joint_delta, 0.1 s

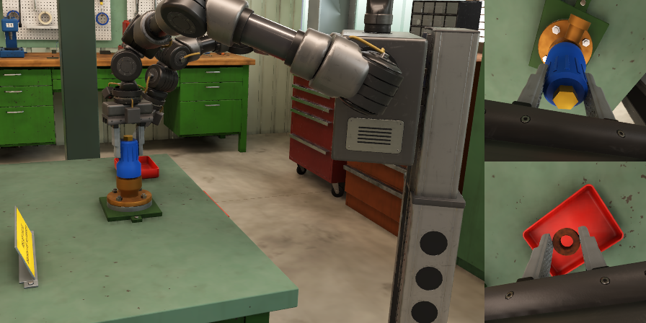R joints 100 16 -113 71 -58 -1 -42, 714 -165 97, 39 6 -92, 15 -99 0, 35. L joints 114 5 -128 73 -62 33 -72, 619 129 148, 0 0 -100, -76 -65 0, 45. Torso joints 695. Base. Camera 124 1381 499, 16 -95 -27, -98 -18 3

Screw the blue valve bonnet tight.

R500501500500500500500465 L504496490499510507205490 B500500500
